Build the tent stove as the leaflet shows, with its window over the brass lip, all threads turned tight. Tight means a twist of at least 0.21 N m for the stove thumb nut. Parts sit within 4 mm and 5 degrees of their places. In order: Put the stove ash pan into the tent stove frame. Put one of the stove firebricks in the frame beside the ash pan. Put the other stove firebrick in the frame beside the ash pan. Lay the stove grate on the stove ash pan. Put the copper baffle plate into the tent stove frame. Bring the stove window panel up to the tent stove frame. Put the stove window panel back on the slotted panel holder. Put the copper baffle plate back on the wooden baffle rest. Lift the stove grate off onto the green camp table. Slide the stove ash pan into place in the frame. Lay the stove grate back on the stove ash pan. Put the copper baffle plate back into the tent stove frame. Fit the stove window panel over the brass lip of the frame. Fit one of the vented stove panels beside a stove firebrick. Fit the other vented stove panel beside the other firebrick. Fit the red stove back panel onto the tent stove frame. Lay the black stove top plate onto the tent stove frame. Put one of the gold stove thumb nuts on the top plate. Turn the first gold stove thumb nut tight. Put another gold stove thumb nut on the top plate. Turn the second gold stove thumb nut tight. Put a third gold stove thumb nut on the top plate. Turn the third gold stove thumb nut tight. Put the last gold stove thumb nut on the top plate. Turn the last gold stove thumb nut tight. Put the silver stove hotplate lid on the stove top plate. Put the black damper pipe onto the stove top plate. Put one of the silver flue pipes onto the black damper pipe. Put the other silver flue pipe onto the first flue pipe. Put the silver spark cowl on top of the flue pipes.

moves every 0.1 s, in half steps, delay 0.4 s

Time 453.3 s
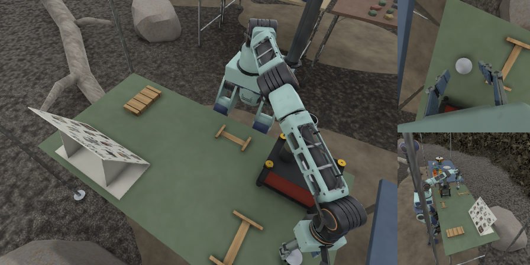C554 R578690271500599488400500494084e557602364

R500532500e498526499
R501516498
hold
hold
hold
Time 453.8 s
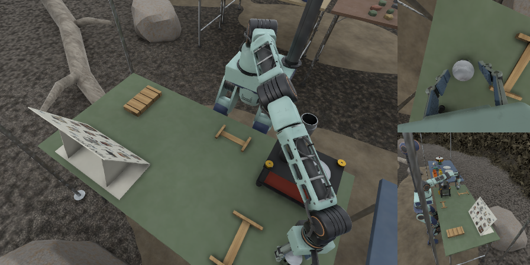C554 R578703271500599488400500494084e559610363

R500500500500500500461
hold
hold
hold
hold
hold
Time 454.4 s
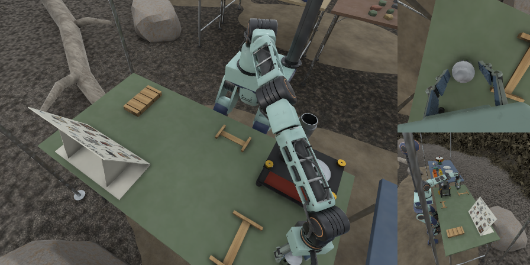C554 R578705271500599488400500494084e559613363

R499490502
R499472502
R501448507
R501428519
R502410535
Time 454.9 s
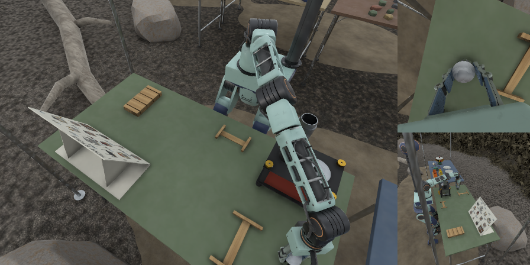C554 R578705271500599488400500494055e559613363

R503396556501498498500
R504392570501496498500
R506388575503494499500e457390552
R506388575e467404555
R507388573503496499500e476408560
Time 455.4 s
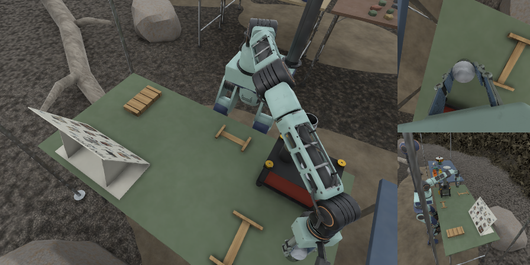C554 R578690275500599487400499494055e552597365

R507390573503494499500e483414563
R505388573502494501500e487420568
R505390573502494501500
R506390571503494499500
R507388573503494499500
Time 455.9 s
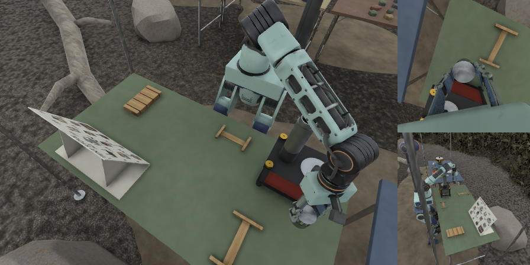C554 R579661295501599486400500490055e542567380

R505388573503494499500
R506390571503494499500e508448576
R508390572e512452576
R507398578502496501500e521452585
R507412590502494501500
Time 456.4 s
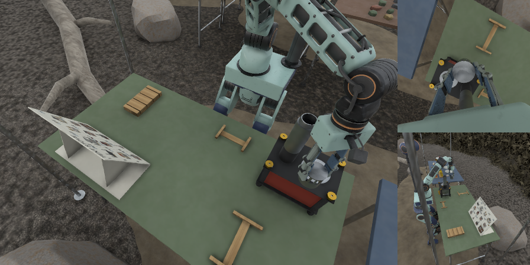C554 R580631314502599487401500485055e540545401

R507442590
R507474578503496499500
R505498564e589474585
R505516539e580486555
R505522516
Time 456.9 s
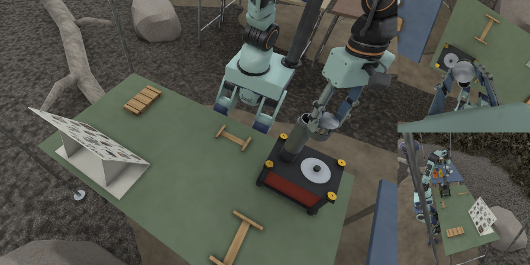C554 R582604336502599487402499481055e545531425

R501516503
R497504501
hold
hold
hold
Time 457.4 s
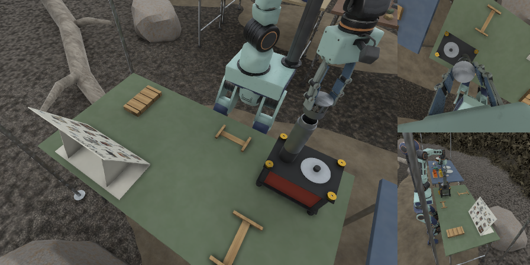C554 R583604350502599488402500479055e562525443

hold
hold
R501508498
R504516497
R504522497
R501520498
